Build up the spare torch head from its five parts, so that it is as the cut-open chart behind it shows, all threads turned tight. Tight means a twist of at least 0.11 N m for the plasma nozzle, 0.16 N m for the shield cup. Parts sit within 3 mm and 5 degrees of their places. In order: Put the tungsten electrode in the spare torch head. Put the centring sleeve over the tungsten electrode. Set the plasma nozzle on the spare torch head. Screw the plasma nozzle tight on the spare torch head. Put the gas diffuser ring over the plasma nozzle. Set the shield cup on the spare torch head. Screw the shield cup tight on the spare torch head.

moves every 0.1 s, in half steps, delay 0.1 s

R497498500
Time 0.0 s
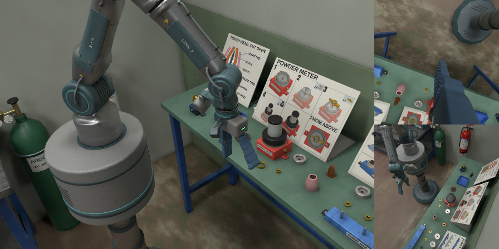C536 R513683453499600500435499576090e452549477

E511510
E536534
E567563
E590585
E594588
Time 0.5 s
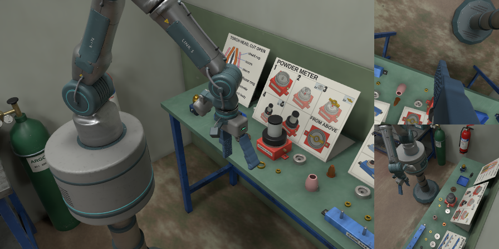C536 R514683453499600500435499576090e452549477

E575570
hold
hold
hold
hold
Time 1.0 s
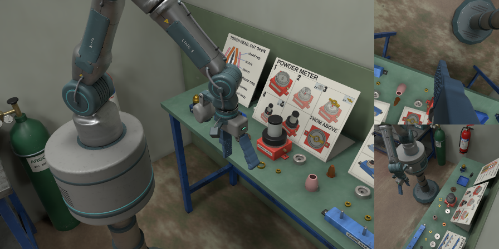C536 R514683453499600500435499576090e452549477

hold
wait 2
R496502523501500498500
R497508547503500497500
R498516577504500495500
R499520594504498495500
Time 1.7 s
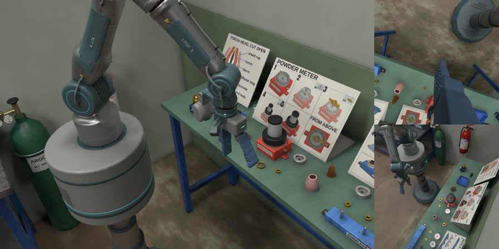C536 R514685460501600501435499576090e453549481

R499524604504498495500
R498524607505498494500
R498524607508498494500
R498524607508496494500
R499524608505496494500
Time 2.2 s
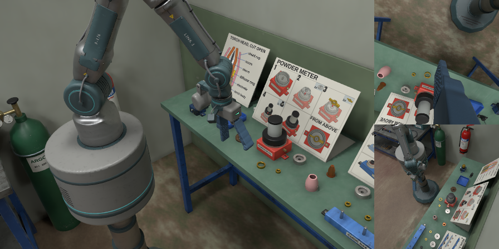C536 R514692488505600505434500575090e456550492

R499522609505496494460
R499524609507496493460
R499524608507496493460
R498522608505496491460
R500522608505496491469
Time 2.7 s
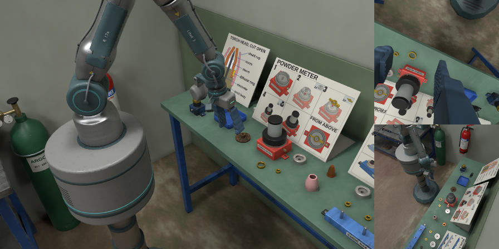C536 R515699517510599508431501572050e460553506

R500522608507496490500
R500522609507498490500
R501522610507498490500
R500522610508498491500
R501522609510498490500
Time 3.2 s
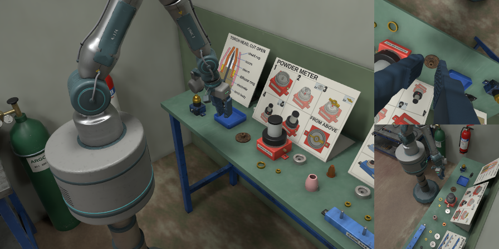C536 R515706546518598513430504571022e464559522

R502520610509500489500
R502520610509502489500
R503518612510502487500
R504518612510502487500
R503516613511502489500
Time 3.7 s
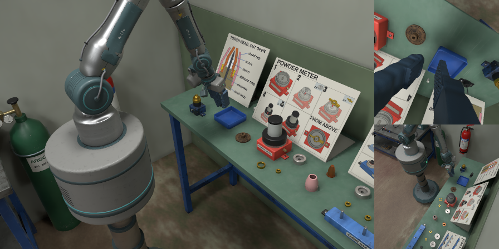C536 R516714575528594519431506572022e464567540

R503516613513504487500
R504518610514504486500
R502518610515504487500
R503518610515506487500
R503520609517506488500
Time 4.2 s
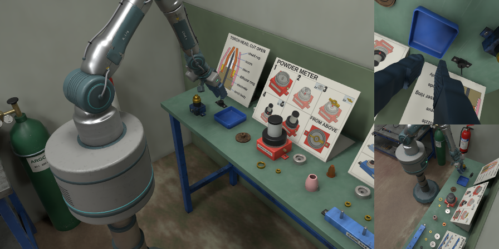C536 R517720604539588528435506575022e461579557

R501520606516506488500
R503518603519508487500
R504518595517508489500
R503524564513504493500
R501528531508502496500
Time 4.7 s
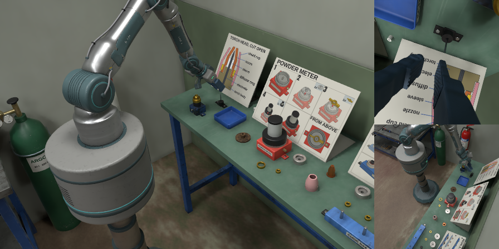C536 R517726631550579536441501580022e458592570

R502520507
R501510498
hold
hold
hold
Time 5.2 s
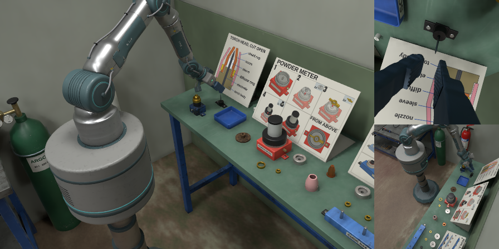C536 R517731633551578537441500581022e459596572

hold
hold
R499496494
hold
R501496496501500498500
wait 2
